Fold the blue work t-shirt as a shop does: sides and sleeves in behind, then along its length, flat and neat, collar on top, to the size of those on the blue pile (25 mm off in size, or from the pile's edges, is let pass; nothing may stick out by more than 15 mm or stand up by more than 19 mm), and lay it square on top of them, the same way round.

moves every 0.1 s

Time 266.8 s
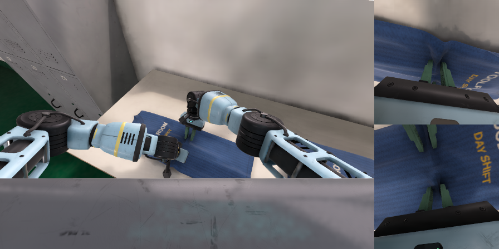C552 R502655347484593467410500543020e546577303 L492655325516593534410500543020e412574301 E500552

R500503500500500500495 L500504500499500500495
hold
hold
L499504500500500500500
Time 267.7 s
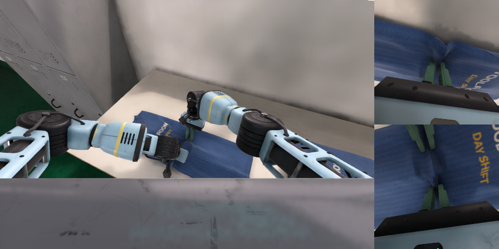C552 R502655347484593467410500543011e547577303 L493655325516593534410500543012e412574301 E500552

hold
hold
L500501500
hold
R500502500500500500495 L500502500500500500495
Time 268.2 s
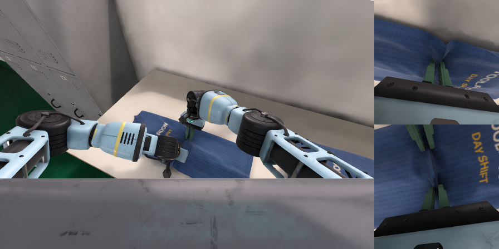C552 R502655347484593467410500543011e547576303 L493655325516593534410500543011e412574301 E500552

R500502499500500500495 L500501500500500500495
hold
hold
hold
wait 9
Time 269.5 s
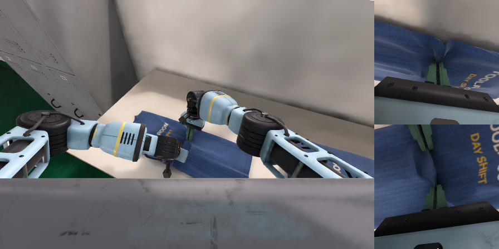C552 R502655347484593467410500543004e547577303 L493655325516593534410500543005e412574301 E500552

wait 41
R500501500
R500499500 L500500500
R500497500 L500497500
R501493500 L500493500
R500489500 L500489500
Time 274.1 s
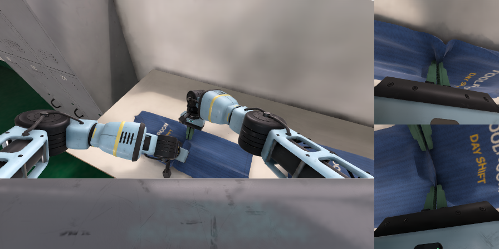C552 R502654347484593467410500543004e549576303 L493654325516593534410500543004e411573301 E500552

R500484500 L500485500
R500481500 L501481500
R500477500 L500477500
R500474499 L500474500e497483505
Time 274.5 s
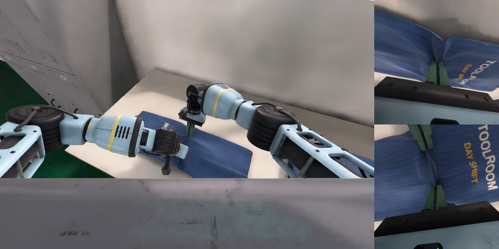C552 R502647347484593467410500543004e555573305 L493647325516593534410500543004e410569302 E500552

R500472499 L500473500
R500474499 L500475499
R500485500 L500484499
R500495500
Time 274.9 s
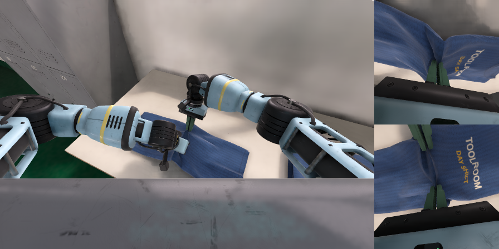C552 R502635347484593468410500543004e560569307 L492636325516593534410500543004e408563304 E500552

hold
hold
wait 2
L501501500
hold
